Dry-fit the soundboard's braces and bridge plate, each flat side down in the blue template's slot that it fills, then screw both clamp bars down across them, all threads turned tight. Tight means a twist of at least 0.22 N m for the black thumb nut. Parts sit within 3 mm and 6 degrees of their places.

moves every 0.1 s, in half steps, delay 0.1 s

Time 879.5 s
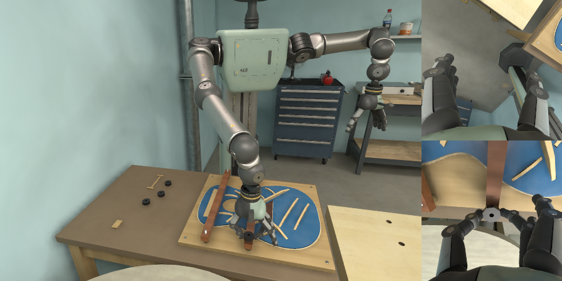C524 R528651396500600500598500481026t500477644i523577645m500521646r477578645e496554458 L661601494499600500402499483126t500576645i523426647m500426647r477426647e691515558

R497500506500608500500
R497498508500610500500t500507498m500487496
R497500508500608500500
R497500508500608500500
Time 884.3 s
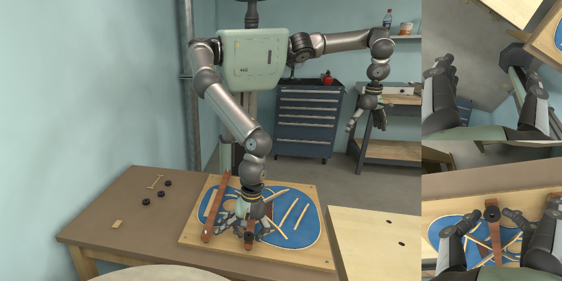C524 R528651396500600499400500507038t500471644i523600631m500527646r477602630e496541455 L661601494499600500402499483126t500576645i523426647m500426647r477426647e691515558

R498496500500396500500
R498496502500404500500
R498496502500438500500
hold
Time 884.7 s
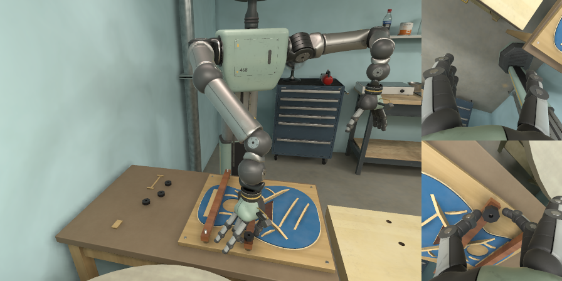C524 R528651396500600499415500447038t500471644i523600631m500527646r477602630e497538454 L661601494499600500402499483126t500576645i523426647m500426647r477426647e691515558

R496500502500498500500
hold
R497498504
hold
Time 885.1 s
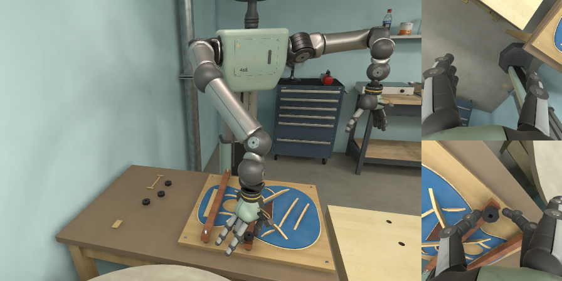C524 R528651396500600500417500444038t500471644i523600631m500527646r477602630e497537454 L661601494499600500402499483126t500576645i523426647m500426647r477426647e691515558

hold
R497500506t500501500i500502498m500499500
R497502508502502500500t500504500m500495500
R497500508502504498500
